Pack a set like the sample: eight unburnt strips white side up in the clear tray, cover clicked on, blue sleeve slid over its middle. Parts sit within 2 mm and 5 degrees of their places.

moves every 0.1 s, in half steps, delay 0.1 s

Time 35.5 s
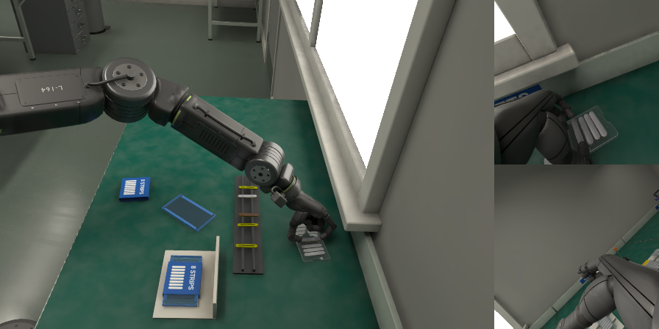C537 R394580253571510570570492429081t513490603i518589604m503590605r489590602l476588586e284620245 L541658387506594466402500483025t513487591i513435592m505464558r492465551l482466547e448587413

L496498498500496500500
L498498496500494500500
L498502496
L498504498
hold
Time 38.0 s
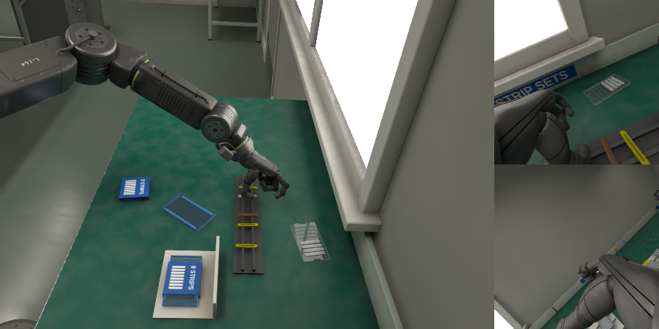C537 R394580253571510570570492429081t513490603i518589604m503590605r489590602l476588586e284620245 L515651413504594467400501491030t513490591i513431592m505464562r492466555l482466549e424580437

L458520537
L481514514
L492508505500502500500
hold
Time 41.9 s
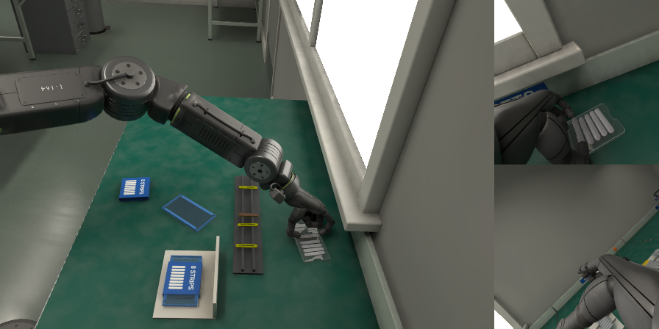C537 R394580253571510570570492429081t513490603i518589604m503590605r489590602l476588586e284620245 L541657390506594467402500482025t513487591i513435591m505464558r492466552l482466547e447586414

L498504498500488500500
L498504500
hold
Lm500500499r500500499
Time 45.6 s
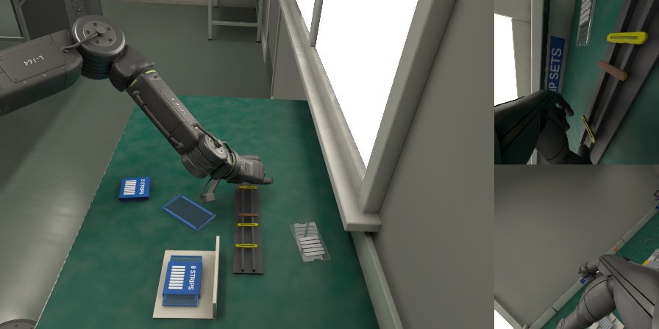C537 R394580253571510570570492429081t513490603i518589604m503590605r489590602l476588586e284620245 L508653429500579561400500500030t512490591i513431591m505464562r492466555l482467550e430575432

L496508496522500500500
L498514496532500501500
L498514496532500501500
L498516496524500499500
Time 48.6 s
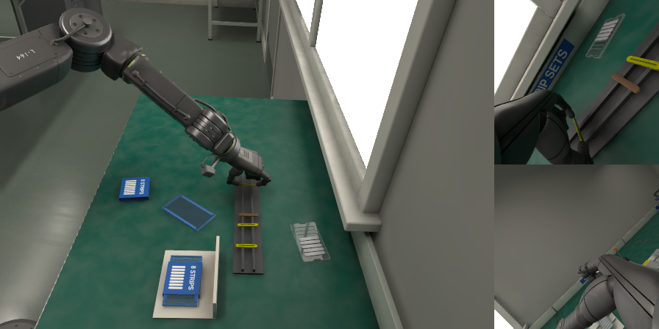C537 R394580253571510570570492429081t513490603i518589604m503590605r489590602l476588586e284620245 L507655427499598519400499500025t513487590i513435592m505464557r492465551l482466546e422573438

L499496506449498497500
L499496506449498497500
L496498504450500499500
L496500502450500499500
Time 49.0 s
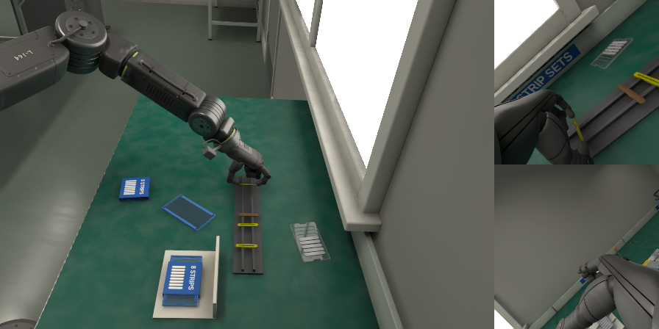C537 R394580253571510570570492429081t513490603i518589604m503590605r489590602l476588586e284620245 L508654428500600491400500499025t513487590i513435592m505464557r492465551l482466546e418577440

L496502500450502499500
L496502502450500499500
L496502500450500499500
L498500502456500499500
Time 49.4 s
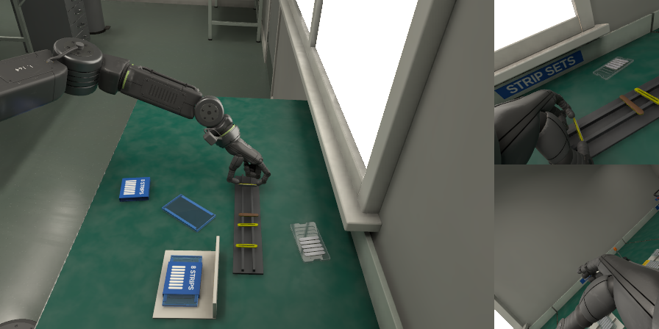C537 R394580253571510570570492429081t513490603i518589604m503590605r489590602l476588586e284620245 L507655427500593463400500499025t513487590i513435592m505464557r492465551l482466546e414592442

L498500500464500498500
L498498502474500499500
hold
hold
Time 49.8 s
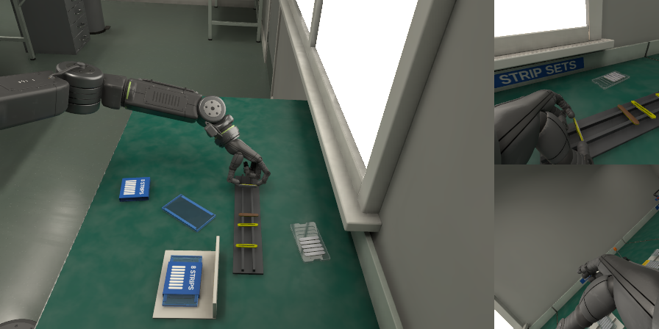C537 R394580253571510570570492429081t513490603i518589604m503590605r489590602l476588586e284620245 L508655427501582443400500499025t513487590i513435592m505464557r492465551l482466546e413601440

L498498500498500500500
hold
hold
hold
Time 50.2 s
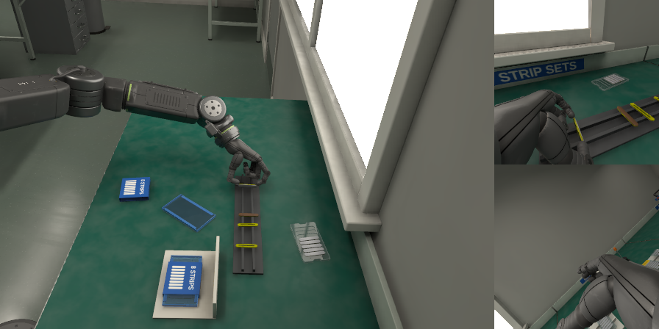C537 R394580253571510570570492429081t513490603i518589604m503590605r489590602l476588586e284620245 L508654427500580440400500499025t513487590i513435592m505464557r492465551l482466546e414603440

L496502500
L496504500
L496508500
L498506500
L498504500
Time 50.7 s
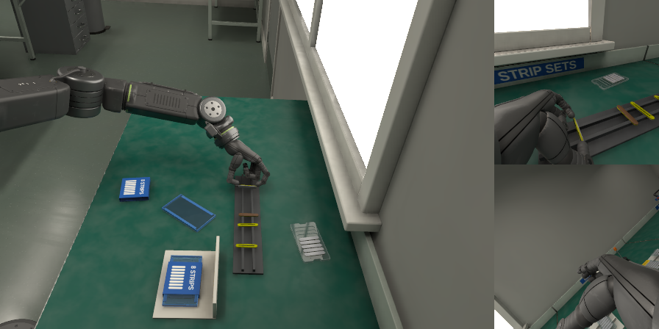C537 R394580253571510570570492429081t513490603i518589604m503590605r489590602l476588586e284620245 L507655427500580440400500499025t513487590i513435592m505464557r492465551l482466546e414603440

Lt500499500
Li500501500
Lt500503500i500496500m500500501r500500501l500500501
Lt499505501i499493501m500500503r500500502l500501502
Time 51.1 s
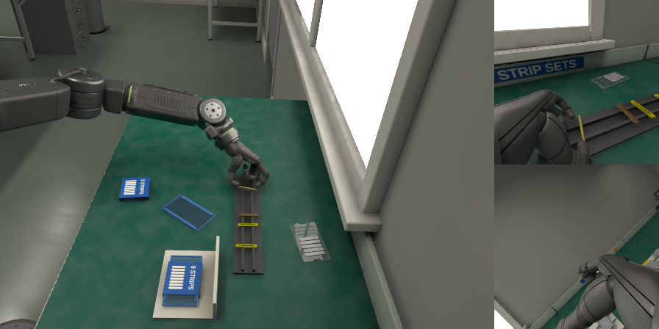C537 R394580253571510570570492429081t513490603i518589604m503590605r489590602l476588586e284620245 L507656427500580440400500499023t513486590i513437592m505464557r492465551l482466546e414603439

Lt499505501i499494500m500500504l500501502
Ll500501502
L498498498r499500502
L497498486504502500500m500500501l500500501
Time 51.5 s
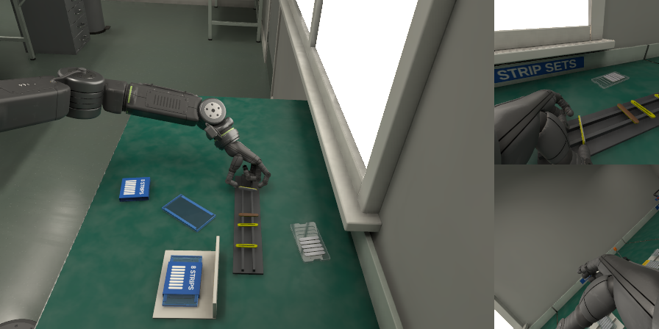C537 R394580253571510570570492429081t513490603i518589604m503590605r489590602l476588586e284620245 L507656427500580440400500499031t512491591i513430592m505464561r492465553l482467548e414603439

L495498474508502499500l500500501
L493496471514500501500r500501501
L487496475518500500500
L476496484522500500500
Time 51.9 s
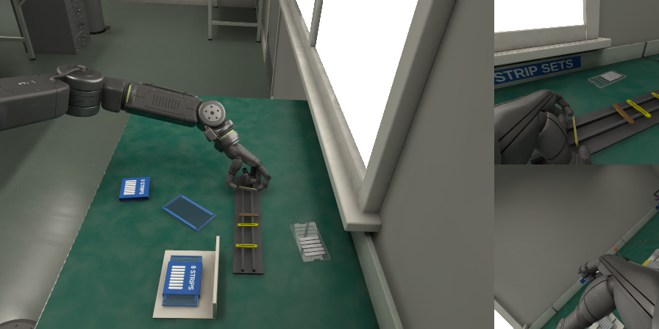C537 R394580253571510570570492429081t513490603i518589604m503590605r489590602l476588586e284620245 L507656424500582443400500500032t512491591i513430592m505464562r491465555l482467550e413602440

L463498494522500500500
L460498502516500500500
L465498510
L477496514
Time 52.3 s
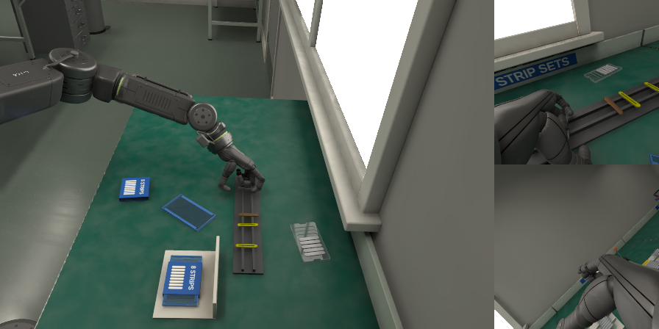C537 R394580253571510570570492429081t513490603i518589604m503590605r489590602l476588586e284620245 L503656422500589454400500499032t512491591i513430592m505464562r491466555l482467550e409595444

L488498519
L494498521
L498496518
L501486514
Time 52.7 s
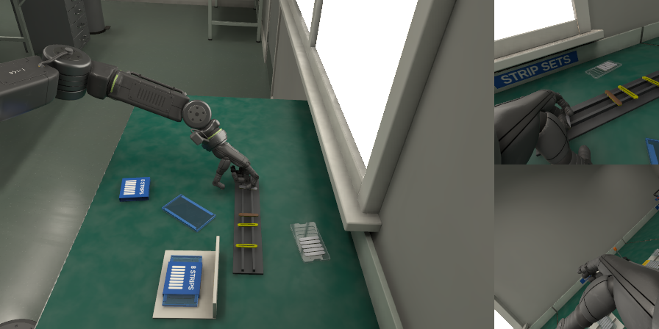C537 R394580253571510570570492429081t513490603i518589604m503590605r489590602l476588586e284620245 L500656425500589455400500499032t512491591i513430592m505464562r491466555l482467550e406595444

L509478509502500500500i500501500
L527478505514500499500t500497500i500503500m500500499r500500499l501500499
L543486504524500499500t500499499i500501499m500499500r500500501l501500500
L540496502522500500500t500498500i500502500r500500499
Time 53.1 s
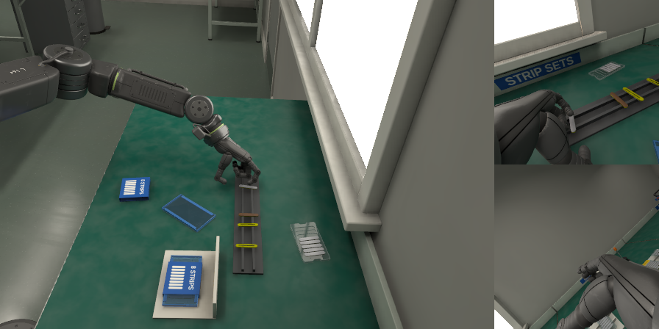C537 R394579253571510570570492429081t513490603i518589604m503590605r489590602l476588586e284620245 L502654427500590456400500500031t512491591i513431592m505464562r491466555l482467550e408593444

L526504499514500499500t500501500i500499500m500500501r500500501
L508506501506500499500
L500504500
hold
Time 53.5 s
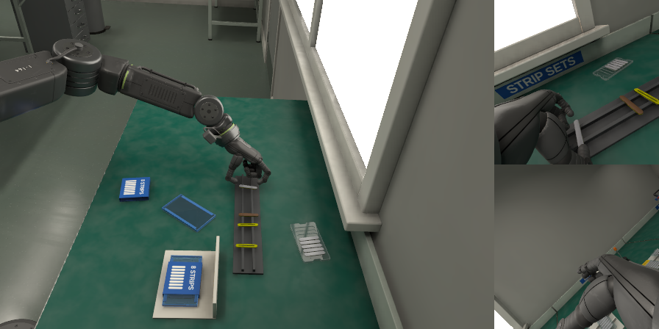C537 R394580253571510570570492429081t513490603i518589604m503590605r489590602l476588586e284620245 L507654427500594465400500500030t512490591i513431592m505463562r491466555l482467550e413590442

hold
hold
L500502502500514500500
L500506502500526500500
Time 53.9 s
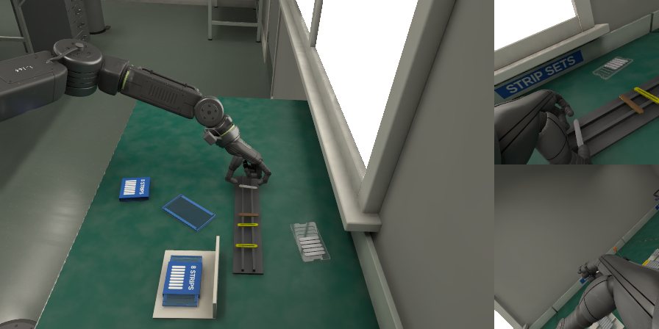C537 R394580253571510570570492429081t513490603i518589604m503590605r489590602l476588586e284620245 L507655427500594466400500500031t512490591i513431592m505463563r491466556l482467550e414590442

L500510502500528498500
L500512500500522498500
hold
L498502500
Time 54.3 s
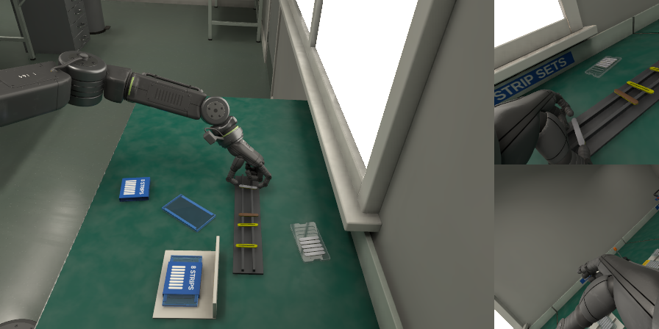C537 R394580253571510570570492429081t513490603i518589604m503590605r489590602l476588586e284620245 L508657428496594466401500514031t512490591i513431592m505463563r491466556l482467550e416596441

L498498500500502500500
L498498500
L498498500
Lt500498499i500503500
Lt501496499i501505500
